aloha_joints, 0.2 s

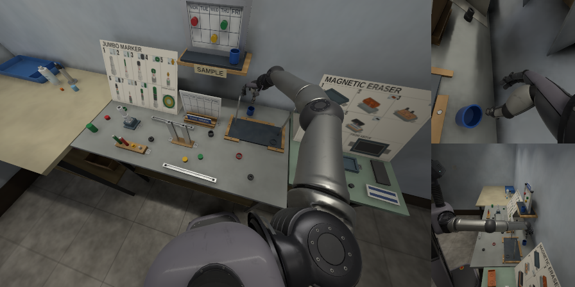R joints 96 40 57 44 -44 -40 -35, 670 -307 884, 0 0 -100, 93 37 0, 54, tips 13 6 105, 20 72 105, 5 72 105, -9 34 56. Torso joints 752. Base. Head -12 59. Camera 118 -16 1409, 50 -10 -86, -20 -98 0
[1.671, 0.701, 0.991, 0.766, -0.763, -0.704, -0.614, 0.67, 0.013, 0.006, 0.105, 0.020, 0.072, 0.105, 0.005, 0.072, 0.105, -0.009, 0.034, 0.056, 0.752, 0.000, 0.000, 0.000, -0.206, 1.028]

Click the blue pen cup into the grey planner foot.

[1.682, 0.711, 0.990, 0.769, -0.762, -0.716, -0.619, 0.67, 0.013, 0.006, 0.105, 0.020, 0.073, 0.105, 0.005, 0.073, 0.105, -0.009, 0.034, 0.056, 0.752, 0.000, 0.000, 0.000, -0.205, 1.028]
